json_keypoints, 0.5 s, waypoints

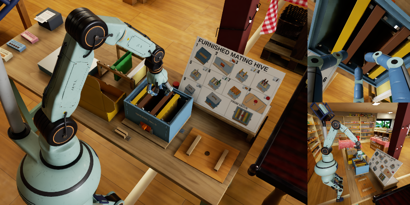R 454 -100 194, 13 -7 -99, -14 99 -9, 36, tips 0 -33 146, 19 11 145, -20 11 145. Base. Camera -294 -681 1284, 48 40 -78, 64 -77 0
{"arm": {"points": [438.5, -91.7, 312.8, 458.0, -127.5, 196.5, 450.4, -72.4, 191.7], "thumb": [0.0, -32.6, 145.6], "index": [19.3, 11.1, 145.2], "middle": [-19.8, 11.3, 145.3]}, "base": [0.0, 0.0, 0.000]}

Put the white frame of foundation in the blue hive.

{"arm": {"points": [468.2, -24.9, 334.9, 524.6, -55.5, 230.1, 517.6, -3.0, 224.5], "thumb": [0.0, -26.9, 146.3], "index": [18.7, 11.0, 145.8], "middle": [-19.6, 10.5, 145.9]}, "base": [0.0, -0.1, 0.000]}
